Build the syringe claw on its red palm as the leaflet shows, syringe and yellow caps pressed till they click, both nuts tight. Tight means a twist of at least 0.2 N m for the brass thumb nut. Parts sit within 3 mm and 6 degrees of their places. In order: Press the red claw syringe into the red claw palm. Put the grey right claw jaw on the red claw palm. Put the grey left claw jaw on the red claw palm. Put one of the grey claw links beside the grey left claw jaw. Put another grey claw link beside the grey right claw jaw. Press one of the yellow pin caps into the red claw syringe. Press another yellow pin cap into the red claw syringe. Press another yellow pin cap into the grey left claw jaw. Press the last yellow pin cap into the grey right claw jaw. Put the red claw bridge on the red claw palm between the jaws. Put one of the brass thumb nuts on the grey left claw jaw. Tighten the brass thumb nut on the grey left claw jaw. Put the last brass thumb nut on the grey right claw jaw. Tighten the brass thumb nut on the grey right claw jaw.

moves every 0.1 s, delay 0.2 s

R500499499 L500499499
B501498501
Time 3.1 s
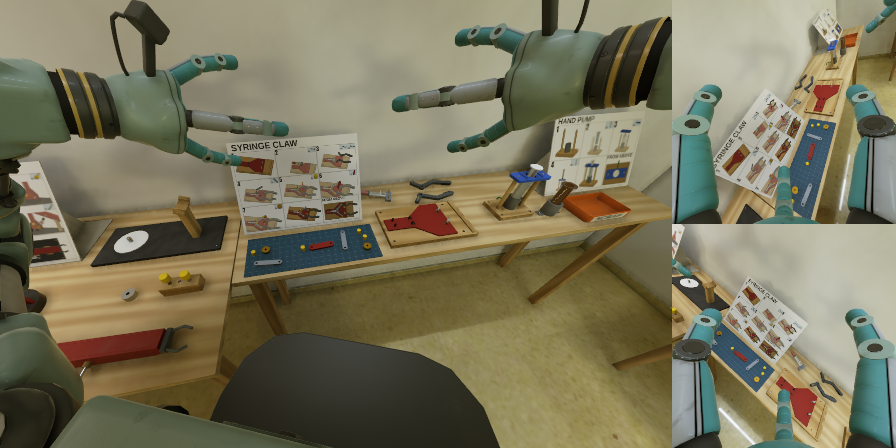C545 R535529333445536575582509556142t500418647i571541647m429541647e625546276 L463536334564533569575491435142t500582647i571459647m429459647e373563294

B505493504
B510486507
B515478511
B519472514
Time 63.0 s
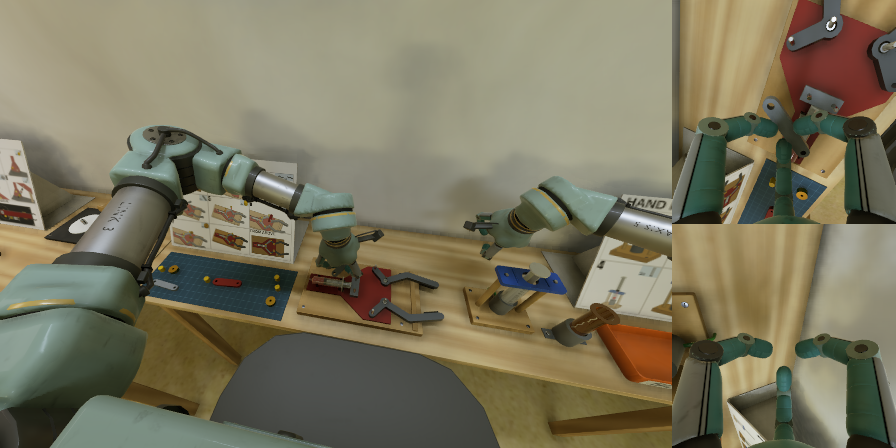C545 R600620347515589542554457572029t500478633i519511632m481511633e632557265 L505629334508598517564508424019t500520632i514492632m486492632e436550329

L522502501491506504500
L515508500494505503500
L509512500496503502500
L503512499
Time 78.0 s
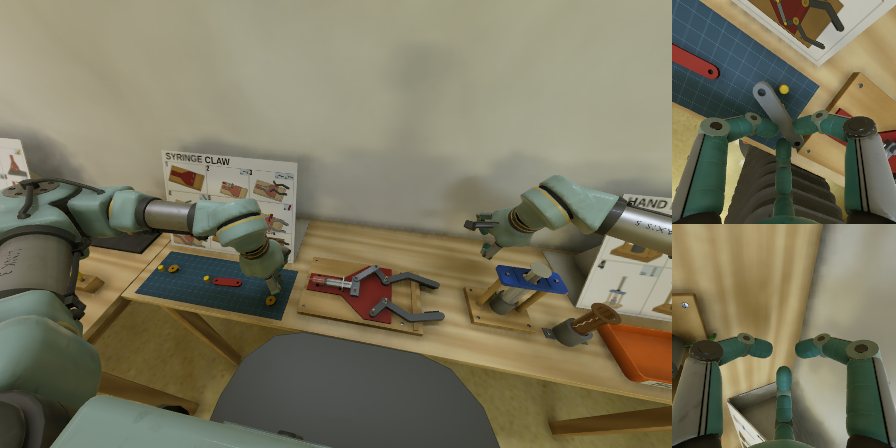C545 R600619347515589542554457572029t500478633i519511632m481511633e632556265 L462630322502598518562485577018t500520633i513492632m487492632e394564313

L558499482495508501500e566503529
L559499486494508502500e567501525
L558499489494508502500e566504518
L554500491494508502500
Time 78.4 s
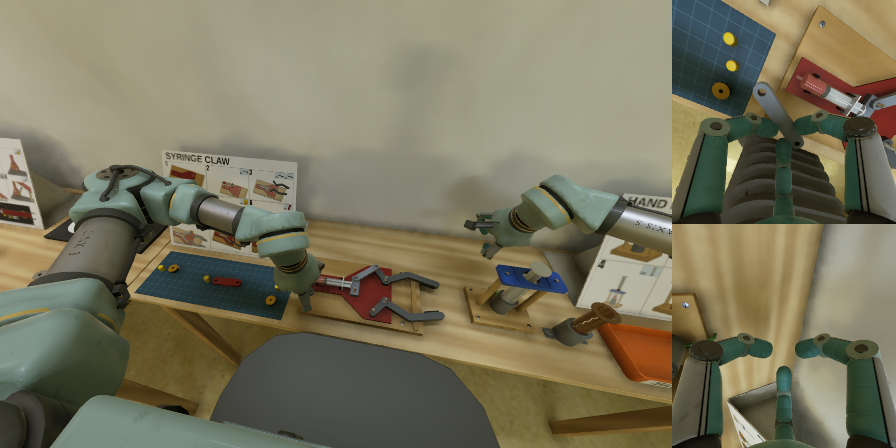C545 R600619347515589542554457572029t500478633i519511632m481511633e632556265 L484630313503599512570489571018t500520633i513492632m487492632e418565325

L549497493495507501500
L543499493496507501500
L537501494497506501500
L530504496497504501500
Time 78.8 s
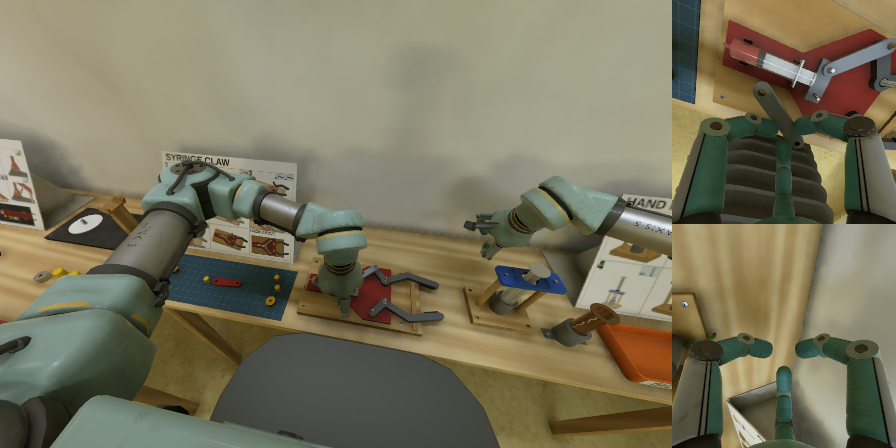C545 R600620347515589542554457572029t500478633i519511632m481511633e632557265 L504630310501600504576497564018t500520633i513492632m487492632e439566329

L520509497498503500500
L512512498
L505511499500501499500
L501507499
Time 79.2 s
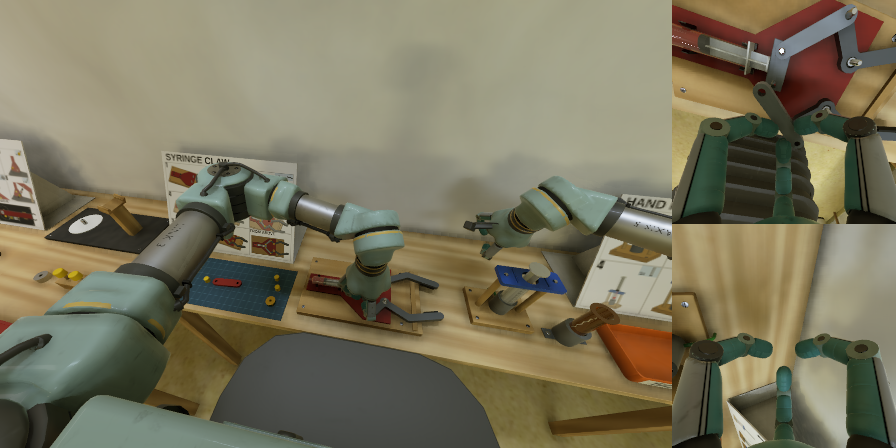C545 R600620347515589542554457572029t500478633i519511632m481511633e631556265 L515632309500600500580500560018t500520633i513492632m487492632e448568329

L499503499
L499500499500500500500
hold
hold
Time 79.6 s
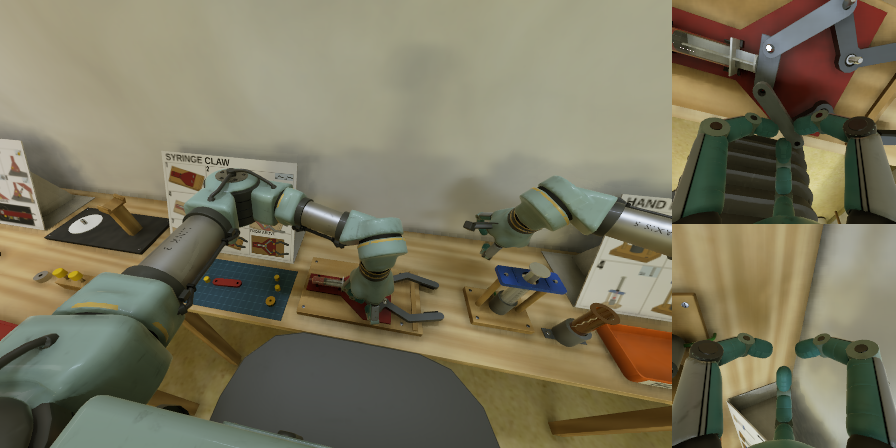C545 R600619347515589542554457572029t500478633i519511632m481511633e632556265 L516635309500600500580500560018t500520633i513492632m487492632e449570328

L498499499
hold
hold
hold
hold
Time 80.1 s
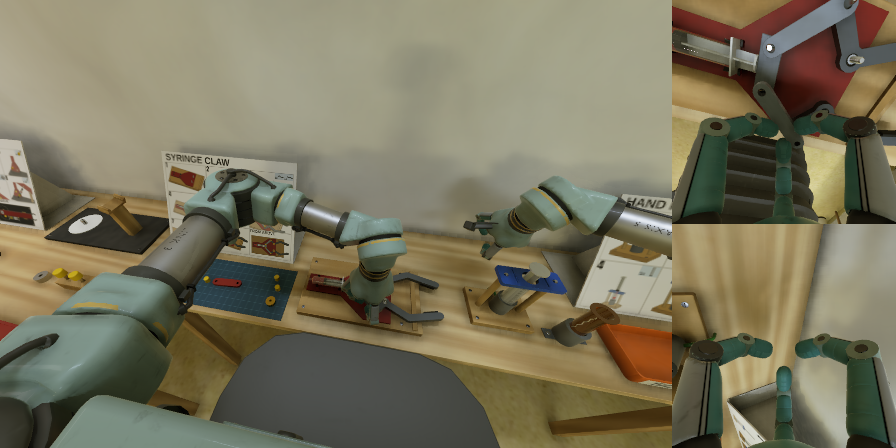C545 R600620347515589542554457572029t500478633i519511632m481511633e632556265 L516635309500600500580500560018t500520633i513492632m487492632e449570328

hold
L499500499499500502500
L498501499498500503500
L498503499
L498504499499500501500
L499504499
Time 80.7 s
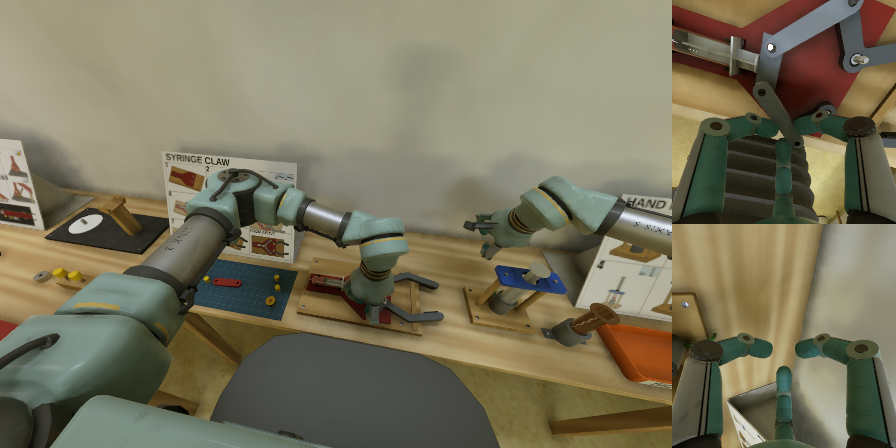C545 R600620347515589542554457572029t500478633i519511632m481511633e632556265 L516636309497600498580503560018t500520633i513492632m487492632e450570328

L499503499
hold
hold
hold
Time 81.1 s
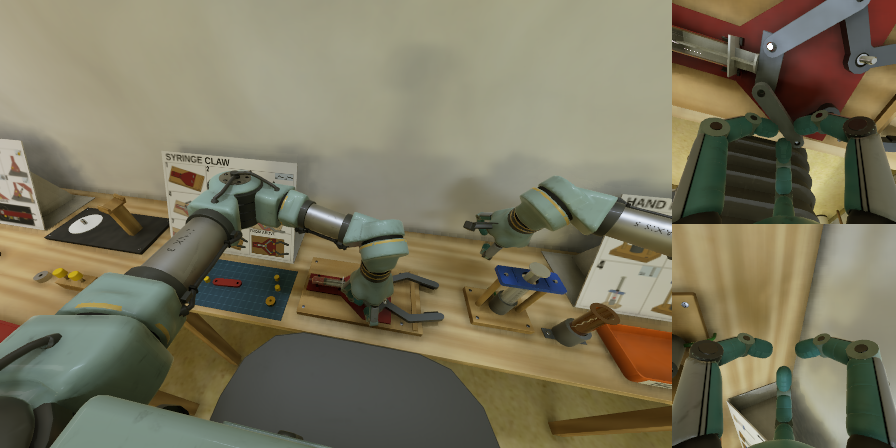C545 R600619347515589542554457572029t500478633i519511632m481511633e632556265 L516638309497600498580504560018t500520633i513492632m487492632e450571328

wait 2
L498499499
hold
L498500499
hold
L498499499
hold
L499499499t500493497i497505497m503505497
L499503499t500488493i490510491m511510490
